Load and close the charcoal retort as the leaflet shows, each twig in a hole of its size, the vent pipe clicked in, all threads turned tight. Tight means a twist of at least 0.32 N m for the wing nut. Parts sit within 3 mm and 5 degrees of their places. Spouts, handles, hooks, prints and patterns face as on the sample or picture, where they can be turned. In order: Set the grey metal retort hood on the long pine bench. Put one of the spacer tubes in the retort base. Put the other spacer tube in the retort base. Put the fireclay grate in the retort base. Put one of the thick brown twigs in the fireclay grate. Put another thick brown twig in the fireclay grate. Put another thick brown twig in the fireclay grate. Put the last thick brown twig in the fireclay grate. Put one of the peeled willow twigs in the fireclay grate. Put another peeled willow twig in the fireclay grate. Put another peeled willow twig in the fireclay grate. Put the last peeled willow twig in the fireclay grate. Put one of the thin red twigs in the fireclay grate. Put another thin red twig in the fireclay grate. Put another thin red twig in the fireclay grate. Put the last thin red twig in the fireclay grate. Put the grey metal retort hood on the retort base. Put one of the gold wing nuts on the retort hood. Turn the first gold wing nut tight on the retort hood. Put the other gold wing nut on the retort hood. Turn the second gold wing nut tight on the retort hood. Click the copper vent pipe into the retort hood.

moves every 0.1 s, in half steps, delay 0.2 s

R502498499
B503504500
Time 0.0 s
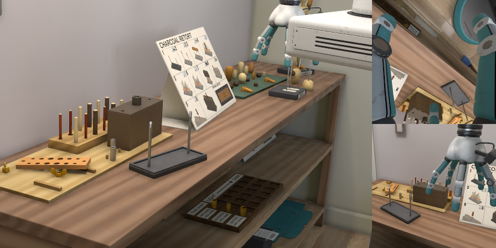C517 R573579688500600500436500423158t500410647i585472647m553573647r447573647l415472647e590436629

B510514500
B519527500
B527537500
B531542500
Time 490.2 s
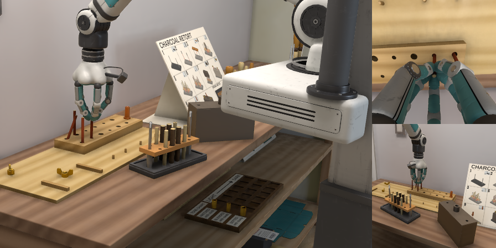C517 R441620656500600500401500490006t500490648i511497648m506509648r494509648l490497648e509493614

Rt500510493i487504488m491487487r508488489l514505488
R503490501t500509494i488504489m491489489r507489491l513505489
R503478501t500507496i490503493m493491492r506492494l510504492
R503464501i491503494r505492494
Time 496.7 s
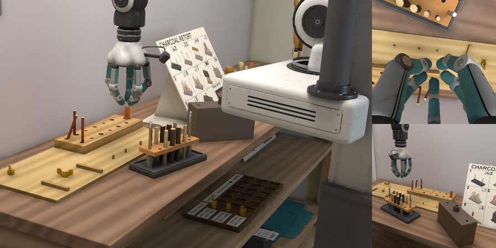C517 R463601634500600500404500472023t500481647i518494647m511515647r489516646l482494646e527467599

R415506540498498501500
R433518531
R461524520501500502500
R484522508
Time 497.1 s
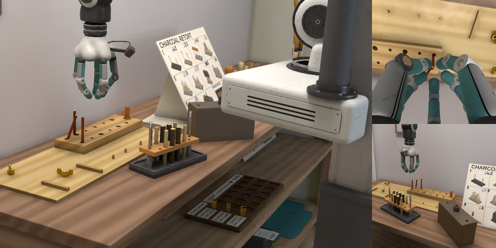C517 R442602643501600500404500471023t500481647i518494647m511515647r489516646l482494647e515479605

R498512501
R503502501
hold
hold
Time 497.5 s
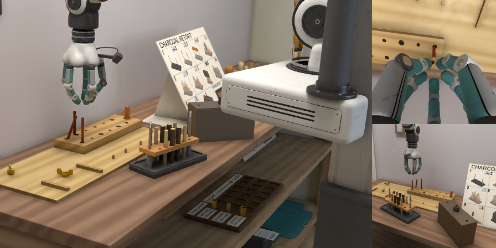C517 R436606646500600500404500471023t500481647i518494647m511515647r489516646l482494647e510485607

R503504501
R502514499
R502530499
R502540499
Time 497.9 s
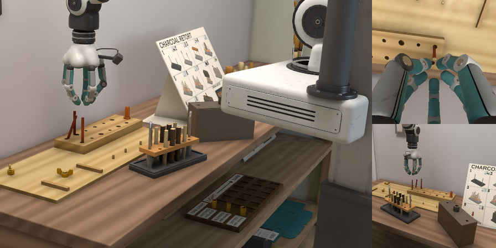C517 R436607646500600500404500471023t500481647i518494647m511515647r489516646l482494647e510485607

R503544501
R503540501
R504528500
R504516500
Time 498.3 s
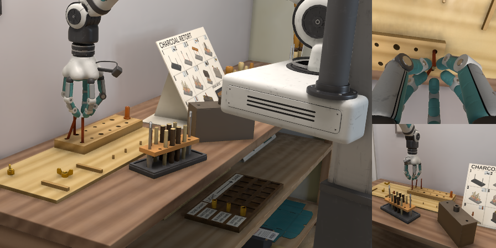C517 R436616646500600500404500471023t500481647i518494647m511515647r489516646l482494647e508490608

R504508500
hold
R502498499
Rt500502500i498500500m498498500r501499500l501500500
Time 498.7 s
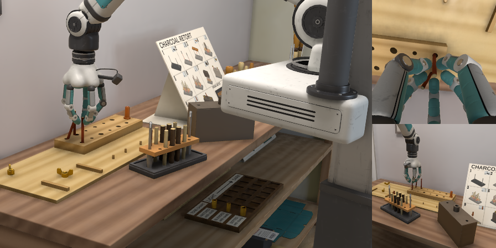C517 R436620646500600500404500471023t500481647i518494647m511515647r489516646l482494647e506492609

Rt500505500i495501500m497495500r502496500l505501500
Rt500505500
Rt500505500i495502500m496495499r503496500l505502500
Rt500505500i495502500m496495499r503496500l505502500
Rt500505500i495502500m496495500r503496500l505502500
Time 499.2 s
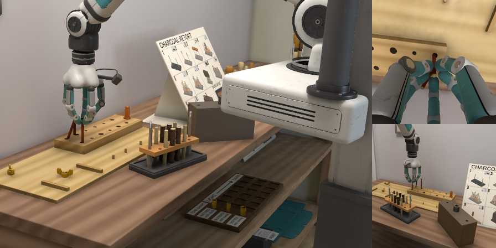C517 R436620646500600500404500471015t500485647i515495647m509511647r490513646l485495647e506493609

Rt500505500i494502500m497496500r503496500l505502500
Rt500506499i494502499m496494501r504496499l506502499
Rt500504499i491503501m497496501r504495499l508502501
Rt500501499m499498498r505494501l505501501
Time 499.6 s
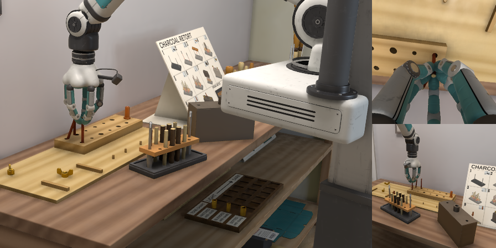C517 R436620646500600500404500471007t500489648i511496648m506509648r492510648l489496648e506493609

Rt500504498i492502497m495493495r502496498l506502496
Rt500508496i490503491m492489493r505493494l511504491
Rt500510495i489504490m492489493r506491491l513504489
Rt500508496l513504491
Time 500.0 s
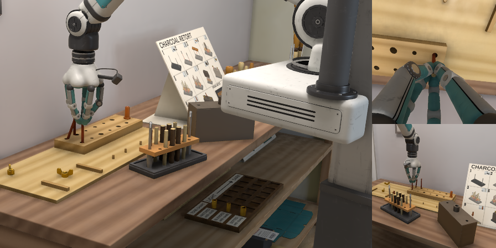C517 R436620646500600500404500471004t500490648i508497651m505508649r494508649l490497650e506492609

Ri490504493
Ri491504494
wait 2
R503486501
R503474501
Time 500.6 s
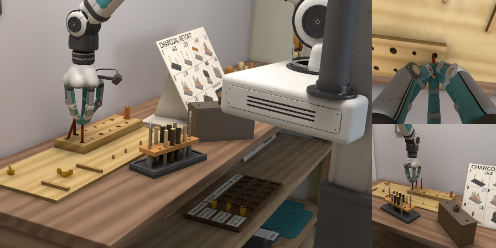C517 R436620646500600500404500471003t500491647i508497648m505508649r494508647l491497648e506493609

R503462501
R505454502
R521450508500506500500
R542450518500512500500
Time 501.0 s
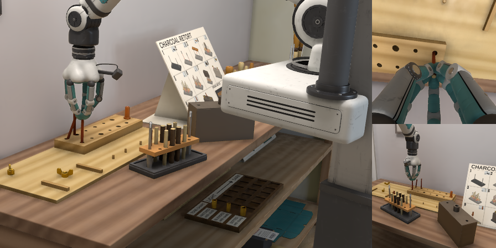C517 R436614646500600500404500471003t500491647i508497648m505508649r494508647l491497648e509488608

R565456531500516500500
R584464538500522500500
R594472540500528500500i492504495r505490494l512505492
R598474534500530500500
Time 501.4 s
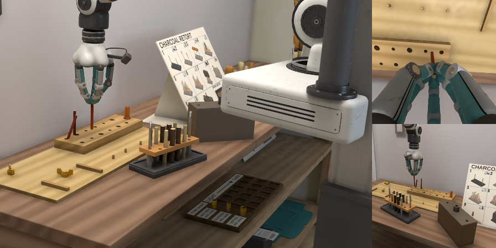C517 R447604651500600500402500481003t500491647i508497648m505508649r494508647l491497648e518479609

R600476524500532500500
R602478510499532498500i491504494m492489493r506490493l513506491
R603478494499532498500i492504495m493490494l513505492
R603478480499532498500
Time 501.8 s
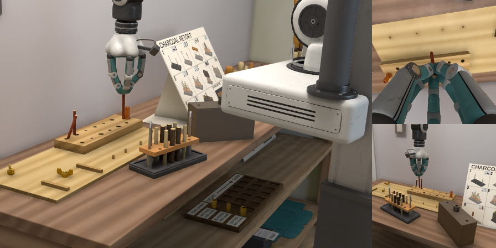C517 R465600657499600500400499501003t500491647i508497648m505508649r494508647l491497648e527471609

R600480469500530500500
R595484462500526500500t499508496m492489493
R583496466499522498500t499509495i490504494m491487492r506489492l514506491
R568508471499516498500t499509495r507488492l515506491
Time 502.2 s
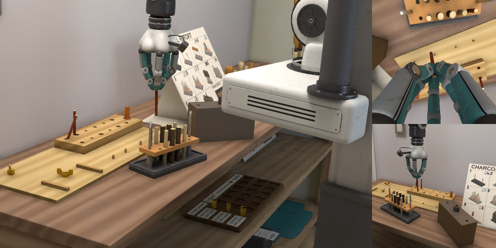C517 R487596654499600500403499524003t500491647i509498648m505508649r494508647l491497647e540461604

R543518482499510498500t499509495
R520518491t499509495m491487491
R507512497t499509495
R503502501500500500500
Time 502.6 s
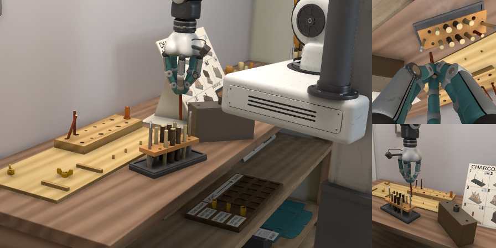C517 R501597647499600500407499537003t500492647i508498648m505508650r494508647l491497648e548457600

R503498501
hold
R504500498
R504508498494500505500
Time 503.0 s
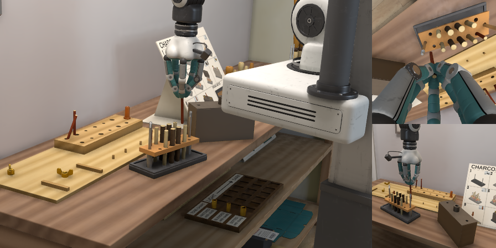C517 R501599647500600500407500537003t500492647i508498648m505508650r494508647l491497648e547457600

R504518498489500510500
R503528501491500509500
R503534501494500505500
R503528501
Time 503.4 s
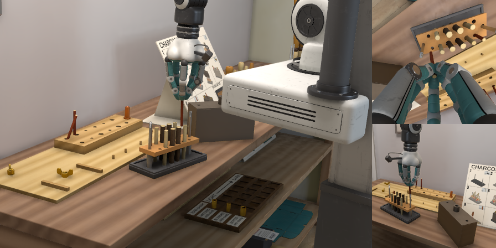C517 R502601647496600496407498537003t500492647i508498648m505508650r494508647l491497648e547458603

R502522499
R502526499t499509495i491503495l515506490
R502534499
R502542499t499509495
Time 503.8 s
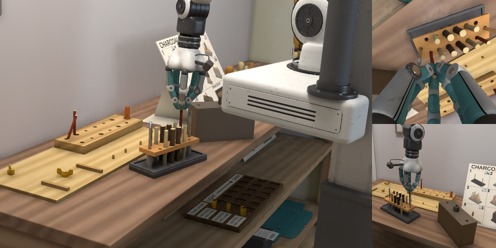C517 R502608647494600493407497537003t500492647i508498648m505508650r494508647l491497648e543462608

R502546499t499509495
R502536499t499509494r507488491
R504522498t499509495i491504495m491486491r507487491l516506490
Rt499510494l516506489
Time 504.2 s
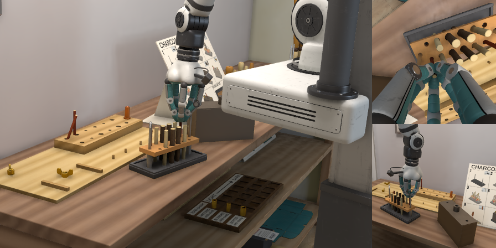C517 R502616647494600493407497537003t500492647i509497648m505508650r494508647l491497648e539466612

Rt499510494i491504494
Rt499510494i490504494m490486490
Rt499510494r508487491l516506489
Rt499507496i493503496m492489493r506490494l513504492
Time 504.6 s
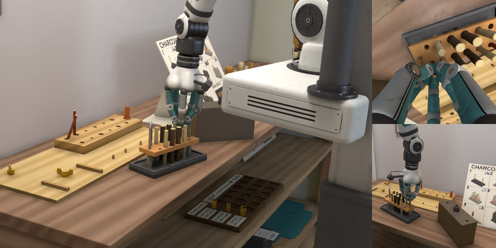C517 R502619647494600493407497537003t500492647i509497648m505508650r494508647l491497647e538468614

Rt500503499i498501499m497496498r502497498l504502498
Rt500499500i501500500m500501499r500501500l499500500
R503500501m501501499
Rr499500499
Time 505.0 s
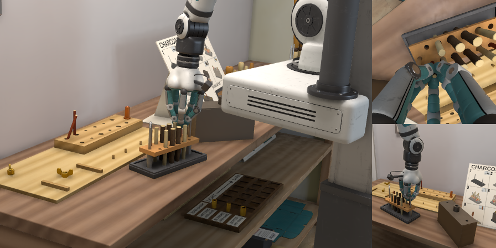C517 R502619647494600493407497537003t500491647i509497648m505508650r493508647l491497648e538468614

Rt500499500i501500500m501501499r499500500l499500500
R502498499t500497500i503499500m502502499r498502500l497499500
Rt500493499i507497499m505506498r496506499l494498499
Rt500493499m505506498r496506499l494498499
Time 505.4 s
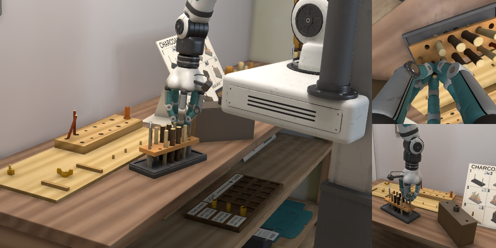C517 R502619647494600493407497537007t500490647i510497648m506510649r492509647l489497648e538468614

Ri505498499m503504499r498504500l496498499
Rt500498500m501501500r500501501
Ri501500500
R502496499
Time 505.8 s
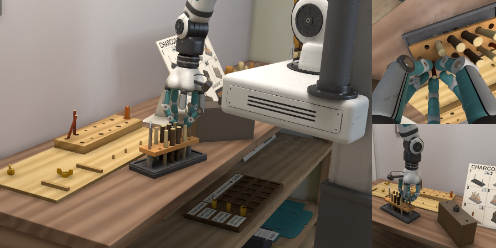C517 R502619647494600493407497537020t500483646i516495647m511515647r489514646l484495647e538468614

R502488499
R502474499
R502452499
R498436501t500499500i501500500m501501500r499502500l498500500
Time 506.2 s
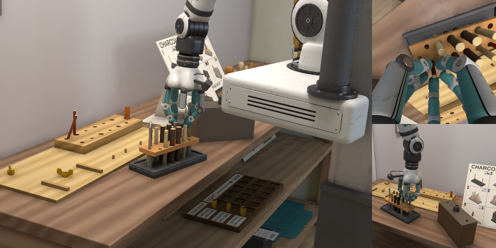C517 R502618647494600493407497537020t500482647i517494647m510514647r489514647l483494647e539466613

R484438503500502500500
R462450509500504500500
R432466514501504497500t500499500
R406478517501506497500
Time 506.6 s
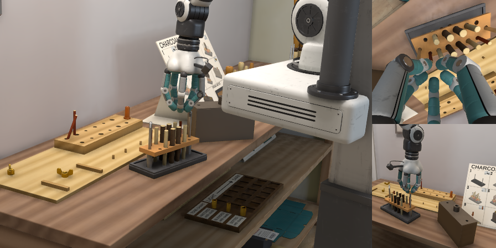C517 R500607647494600493407497538021t500481647i518494647m511515647r489515647l482494646e543461607

R395488520501508497500
R393494521504510498500
R395494520504512498500
R394494519504512498500
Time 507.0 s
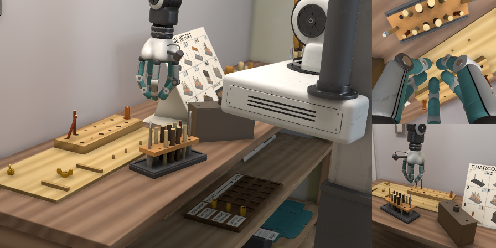C517 R481602651496600494409499542023t500481647i518494647m511515647r489516647l481494647e536465607

R392494519504510498500
R392496519504510498500
R395498520504510498500
R397500521504508498500
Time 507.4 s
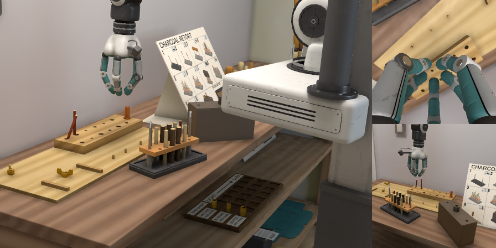C517 R457601655498600497413500550023t500480647i518494647m511515647r488516647l481494647e523475610

R409508518503506501500
R427518514503506501500
R456522510
R480520505
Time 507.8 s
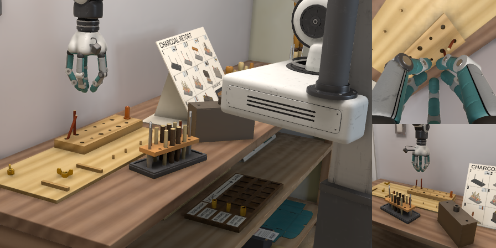C517 R435602659500600499416501555023t500480647i518494647m511515647r488516647l481494647e511489612

R496512502
hold
hold
hold
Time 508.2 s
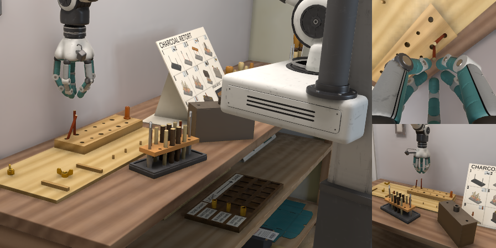C517 R428606661500600500417500556023t500480647i518494647m511515647r488516647l481494647e506497614

R503504501
R503514501
R503530501
R503540501
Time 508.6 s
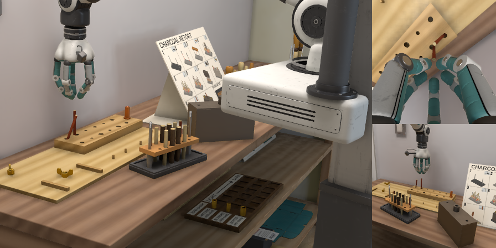C517 R428607661500600500417500556023t500480647i518494647m511515647r488516647l481494647e506497614

R503542501
R503540501
R502528499
R502518499
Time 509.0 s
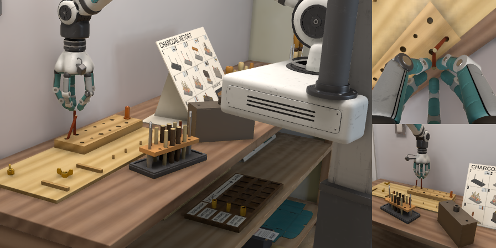C517 R428616661500600500417500556023t500480647i518494647m511515647r488516647l481494647e504502615

hold
hold
R504498500t500502500i498501500m498498500r502498500l502500500
Rt500505500i494502500m497495500r503495500l505501500
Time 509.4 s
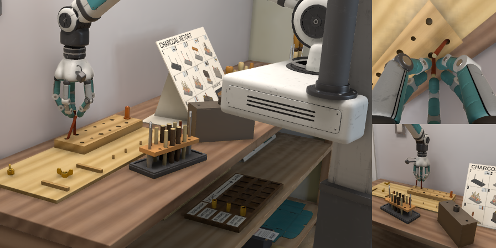C517 R428620661500600500417500556023t500480647i518494647m511515647r489516647l481494647e503505615

R503498501m497495500r503495500
Rt500505500i494502499m496495499r504495499l505502500
Rt500505500i494502499m496495499r504495499l505502500
Rt500505500i494502500m496495500r504495500l505502500
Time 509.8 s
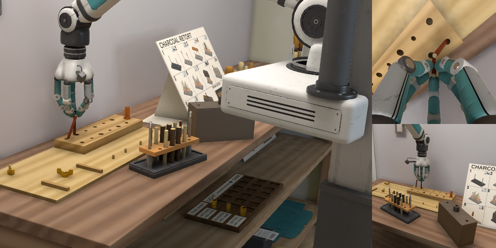C517 R428620661500600500417500556012t500485647i513496647m508511647r492511647l486495647e503505616

Rt500505500l506502500
Rt500506499i492502501m495493501r505494501l506502499
Rt500503499r505494501l508502501
Rt500504498i493502495m496494495r505493495l506502496
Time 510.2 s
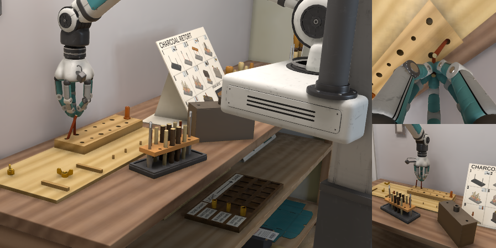C517 R428620661500600500417500556005t500490647i509497648m506508648r494509648l489497648e503505616

Rt500507496i488504490m493490490r507489490l511503492
Rt500510494i485506487m491487487r509486486l515505487
Rm491488489l514505490
Rm491488491r508487490l513505491
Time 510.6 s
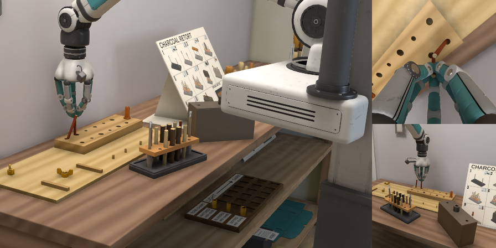C517 R428620661500600500417500556002t500491647i508497648m505507648r495508648l491497648e503505616

Rt500508495i486505491
hold
hold
R502486499
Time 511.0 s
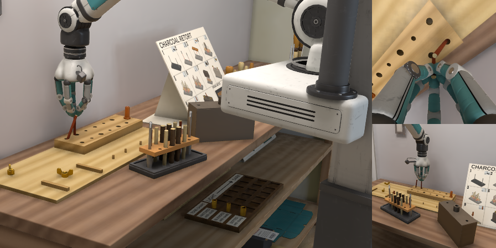C517 R428620661500600500417500556002t500491646i508497647m505507647r495508648l491497647e503505616

R502474499
R504462500
R506454499500502500500
R524448495500504500500
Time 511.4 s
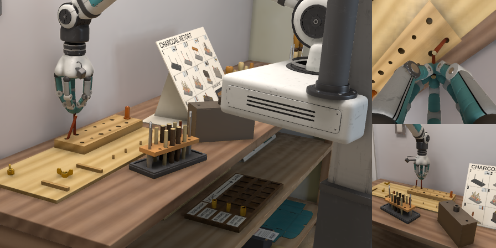C517 R428617661500600500417500556002t500491646i508497647m505507647r495508648l491497647e504503615

R547446491500506500500
R573450486500508500500
R591458482500512500500m492488491r507486490l513506492
R600464478499514498500
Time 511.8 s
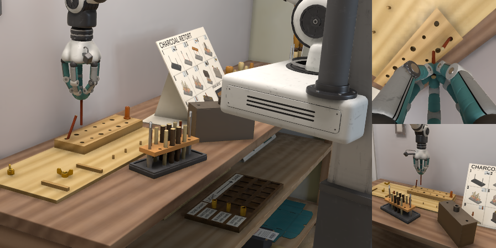C517 R437605659500600500420500560002t500491646i508497647m505507647r495508648l491497647e511488612

R602470472499516498500
R598472465500516500500
R594470456500516500500
R588470443499518498500
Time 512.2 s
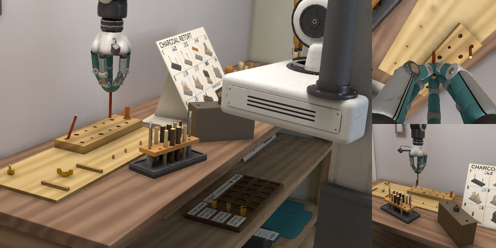C517 R456599654500600501426500568002t500491646i508497647m505507647r494508647l490497647e521476609

R582472435499518498500
R572472427497516499500
R564474419497516499500
R560484417499514498500
